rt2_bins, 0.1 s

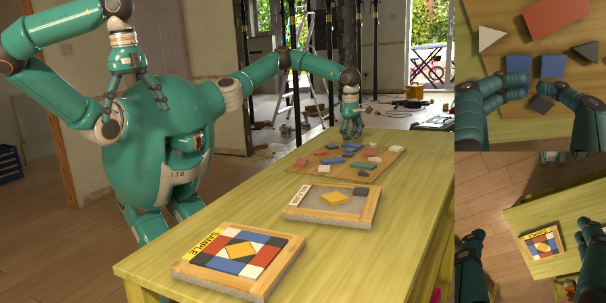R 357 -257 326, 0 0 -100, 0 100 0, 126, tips 0 -75 146, 12 74 147, -12 74 147. L 378 589 48, 1 0 -100, 5 -100 0, 12, tips 0 16 129, 12 -13 131, -12 -14 130. Base. Camera 1192 -651 468, -76 59 -28, 64 76 -10

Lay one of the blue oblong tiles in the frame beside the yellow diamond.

0 128 128 128 128 128 128 0 128 128 128 128 128 128 128 128 128 128 128 128 128 128 128 244 128 127 128 128 129 128 128 129 128 128 128 128
